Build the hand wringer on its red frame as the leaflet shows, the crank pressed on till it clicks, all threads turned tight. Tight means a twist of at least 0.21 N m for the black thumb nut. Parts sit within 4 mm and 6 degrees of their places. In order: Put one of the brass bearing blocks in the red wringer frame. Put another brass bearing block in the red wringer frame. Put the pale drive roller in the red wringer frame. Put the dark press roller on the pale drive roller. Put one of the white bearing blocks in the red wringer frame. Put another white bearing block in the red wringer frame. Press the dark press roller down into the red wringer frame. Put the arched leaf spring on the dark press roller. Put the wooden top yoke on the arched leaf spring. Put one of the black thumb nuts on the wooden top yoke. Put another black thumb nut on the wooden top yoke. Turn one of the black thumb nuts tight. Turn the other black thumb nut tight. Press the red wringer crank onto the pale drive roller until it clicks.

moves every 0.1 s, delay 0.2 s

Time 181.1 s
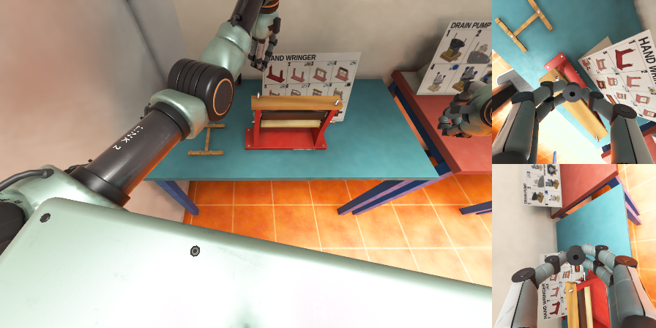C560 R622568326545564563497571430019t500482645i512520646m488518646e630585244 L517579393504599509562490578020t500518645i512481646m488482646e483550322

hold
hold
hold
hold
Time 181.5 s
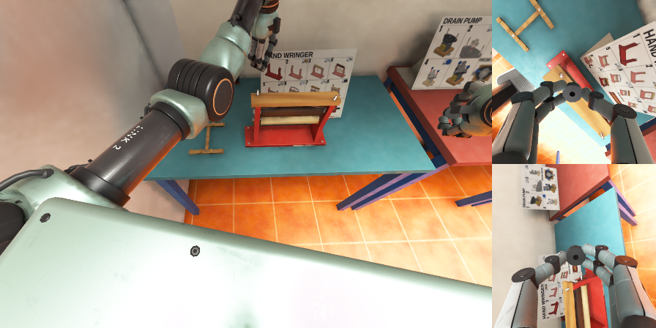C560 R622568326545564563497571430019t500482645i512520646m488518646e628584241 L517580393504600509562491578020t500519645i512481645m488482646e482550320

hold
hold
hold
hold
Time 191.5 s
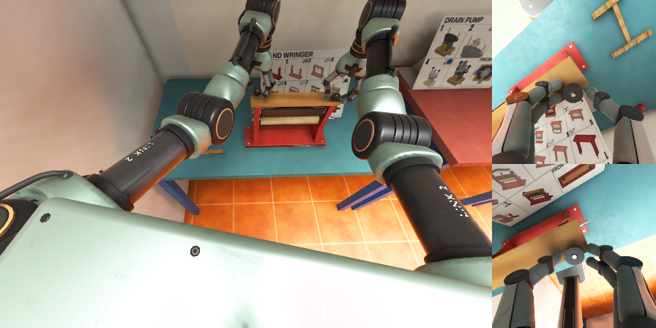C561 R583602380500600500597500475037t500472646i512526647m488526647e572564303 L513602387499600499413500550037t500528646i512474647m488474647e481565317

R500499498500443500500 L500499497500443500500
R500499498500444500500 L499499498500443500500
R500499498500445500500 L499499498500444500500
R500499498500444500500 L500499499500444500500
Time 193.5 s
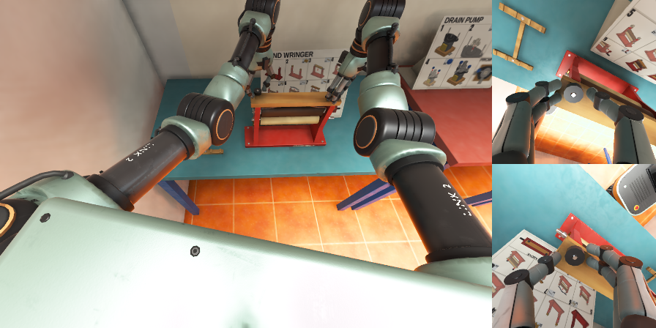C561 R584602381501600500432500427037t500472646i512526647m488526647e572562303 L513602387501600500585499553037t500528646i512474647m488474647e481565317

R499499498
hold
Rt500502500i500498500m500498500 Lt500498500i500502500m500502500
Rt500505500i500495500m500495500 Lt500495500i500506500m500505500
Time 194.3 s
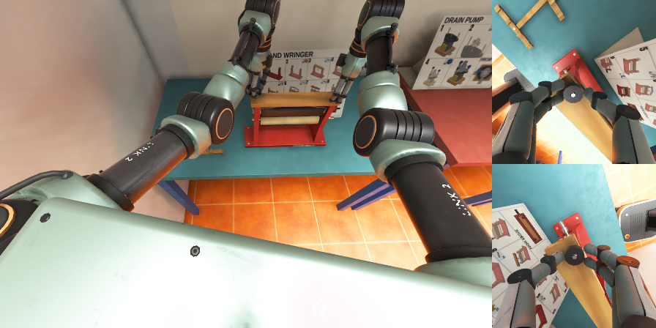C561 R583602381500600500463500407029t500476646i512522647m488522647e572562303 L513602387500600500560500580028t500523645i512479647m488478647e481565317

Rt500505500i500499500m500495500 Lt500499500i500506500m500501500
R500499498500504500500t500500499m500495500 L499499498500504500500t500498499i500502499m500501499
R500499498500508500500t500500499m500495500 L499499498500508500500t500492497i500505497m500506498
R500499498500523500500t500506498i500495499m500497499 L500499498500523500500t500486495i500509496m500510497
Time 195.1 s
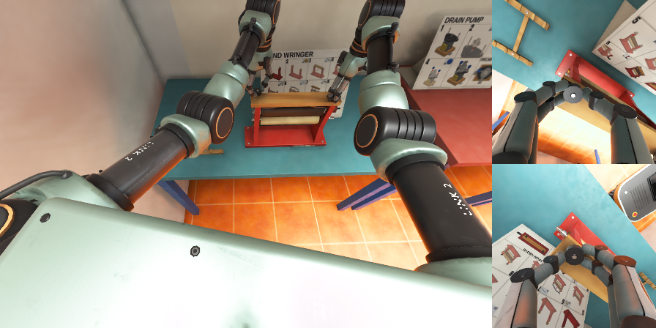C561 R583602380500600499418500443020t500480645i512519647m488516646e572562303 L513602387500600500594500534020t500519645i512484646m488481647e481564317

R500498496500556500500t500515495i500488496m500490496 L500499497500556499500t500486495i500510497m500511497
R500498496500556500500t500516494i500487496m500489496 L499499497500556499500t500485494i500511496m500512496
R499499496500556500500 L499499497501556500500
R499499496500555500500 L499499497501556500500
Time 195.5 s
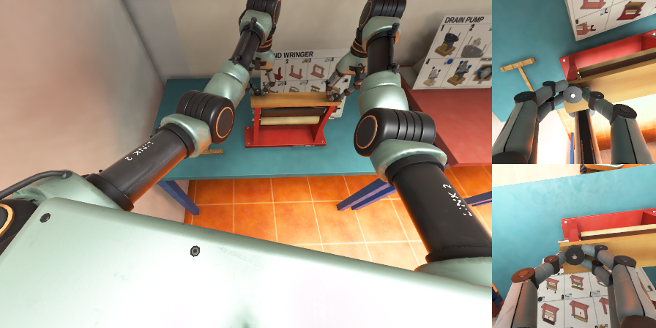C561 R584602380500600500401500514019t500481645i512519647m488516646e572562303 L514602387500600499592499461019t500519645i512484646m488481647e481564317

R499498496500557500500 L498499497500557499500
R498498496500557500500 L498499497500557499500
R498498496500557500500 L498499497500557500500
R498498496500557500500 L498499497500557500500
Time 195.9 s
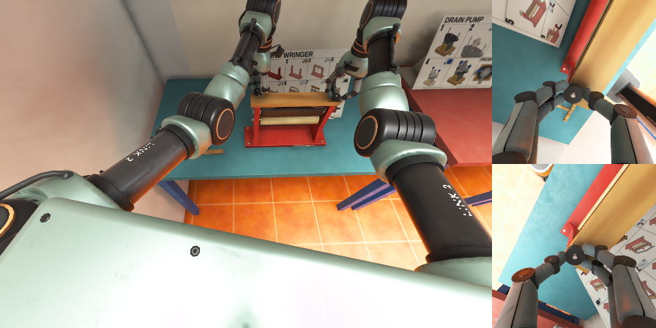C561 R584602380500600499443500582019t500481645i512519647m488516646e572562303 L514603387500600500533499406019t500519645i512484646m488481647e481565316

R498499497500557499500 L498499497500557500500
R497499497500556499500 L497499498500556500500
R497498497500558500500 L498499498500558500500
R498499498500556500500 L498499498500556500500
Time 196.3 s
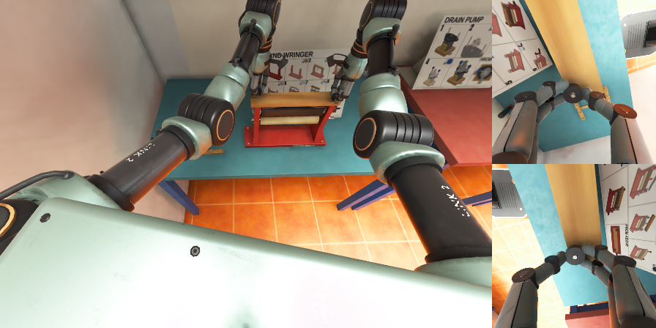C561 R584603380500600499524501597019t500482645i512520647m488516646e572563303 L513603387500600500451500413019t500519645i512484646m488481647e481566316

R498499498500556500500 L498499499500556500500
R498498498500556500500 L498499499500556500500
R498499499500557500500t500513495m500490496 L498499499500557500500
R498499499500557499500t500515495i500486495m500489496 L498499499500557500500
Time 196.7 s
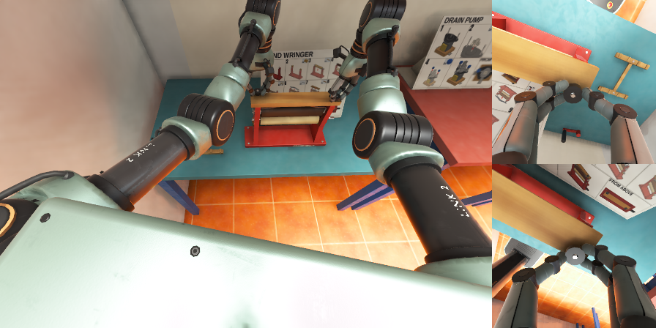C561 R583603380500600500589501546019t500482645i512520647m488516646e572564303 L513603387500600500402500479019t500519645i512484646m488481647e482566317

R499498499500556499500 L498499499500556500500
R499499499500556500500t500515494 L499499499500556500500
R499499499501556500500t500513495i500488496m500491496 L499499499500556500500
R500499499500555500500t500511496i500489497m500492497 L499499499500556500500
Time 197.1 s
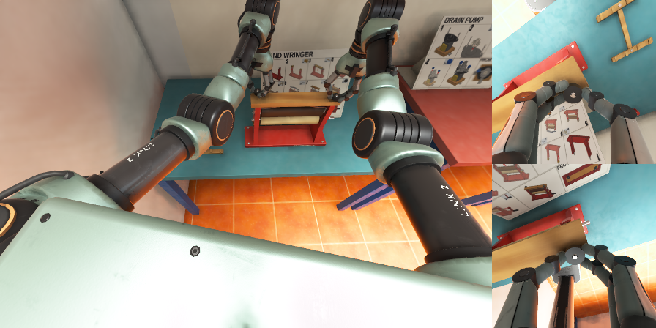C561 R583603380500600499593500464019t500481646i512519647m488516646e572563303 L513603387500600500420500560019t500519645i512484646m488481647e481566317

R500499499500556500500 L500499499500557500500
R500499499500557499500t500513495i500488496m500491497 L500499499500556500500
R500499498500546499500t500515494i500486495m500489496 L500499499500545500500
R500499498500523500500 L500499498500523500500
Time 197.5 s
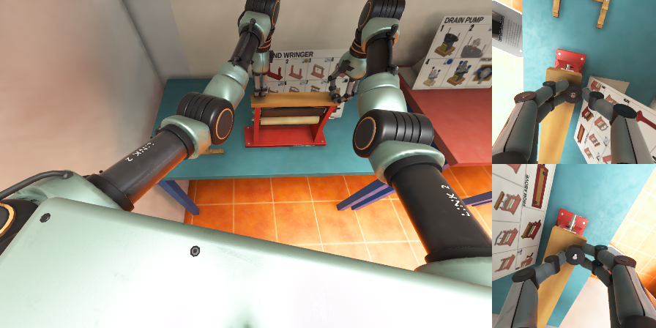C561 R583603380500600500535500406019t500481646i512519647m488516646e572563303 L513603387500600500491500600019t500519645i512484646m488481647e481565317

Rt500511496i500490496m500492497
R500498497500501500500t500510496
hold
Ri500490497
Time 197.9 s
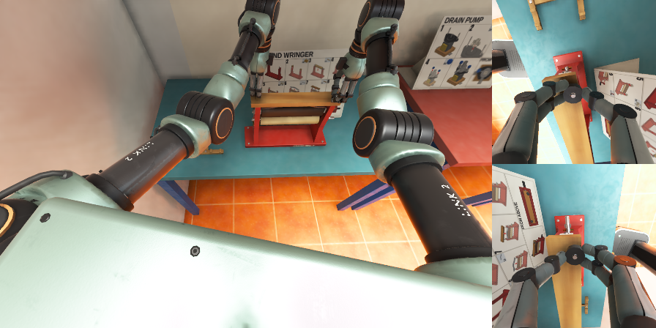C561 R583603380500600500504500400019t500481646i512519647m488516646e572563303 L513603387500600500522500598019t500519645i512484646m488481647e481565317

R500499498500499500500t500506498i500495498m500496498 Lt500492497i500506498m500507498
R500499498500497500500t500501500i500499500m500499500 L499498498501498500500t500499500i500501500m500501500
R500498497500496500500t500499500i500501500m500501500 L499499498500496500500t500501500i500499500m500499500
R500499497500495500500t500497500i500502500m500503500 L500499498500495500500t500502500i500497500m500497500
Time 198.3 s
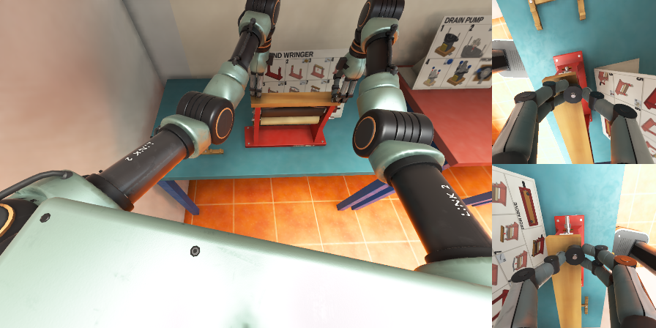C561 R583603380500600500505500400020t500481646i512520647m488516646e572563303 L513603387500600500521500598020t500520645i512484646m488481647e481565317

R500499498500494500500t500497500i500504500m500504500 L500499498500494500500t500503500i500496500m500496500
R500499498500491500500t500493500i500507500m500509500 L499499498500491500500t500507500i500491500m500493500
R499499497500481500500i500505500 L499499498500481500500m500495500
R498499497500463500500t500496500 L498499498500463500500t500504500
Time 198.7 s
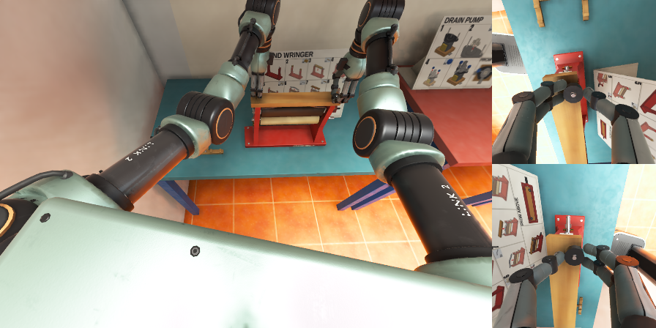C561 R583603380500600500514500401027t500477646i512523647m488519646e572563303 L513603387500600500513500599027t500523646i512481647m488478647e481565317

R498498497500449500500 L499499497500449500500
R499498497500445500500 L499498497500445500500
R499499497500444500500 L499498497500445500500
R500499497500445501500 L499499498500445501500
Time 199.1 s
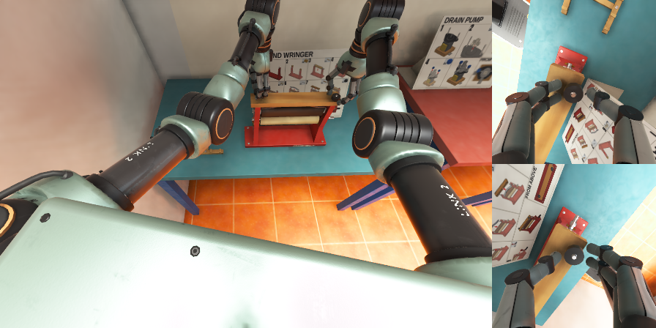C561 R583602380500600500566500425037t500472646i512527647m488526646e572563303 L513603387500600499455500589037t500528646i512474647m488473647e481565317

R500499497500445501500 L499499498500445501500
R500499498500445500500 L499499497501445500500
R500499498500444500500 L499499497501444500500
R500498498501445500500 L500499498500445500500
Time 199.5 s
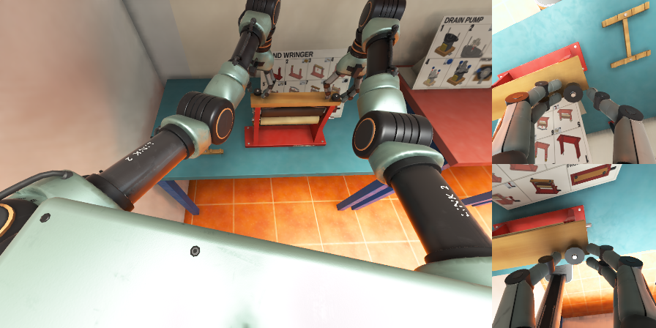C561 R583603380500600499600500499037t500472646i512527647m488526646e572564303 L513602387499600499404500527037t500528646i512474647m488473647e481565317

R500498497501444500500 L500498498500444500500
R500499497500443500500 L500499498500444500500
R500499498499445500500 L500499498500445500500
R500499499500445500500 L499499498500444500500
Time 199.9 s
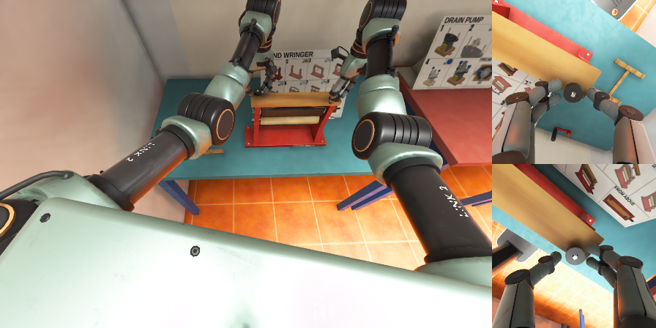C561 R584602379500600500567500574037t500472646i512527647m488526646e572564303 L513602387499600499415499447037t500528646i512474647m488473647e482565317

R500498499500444500500 L499499499500444500500
R500499498500444500500 L499499499501444500500
R500498498500445500500 L500498499501445500500
R500499499500445500500 L500499498500445500500
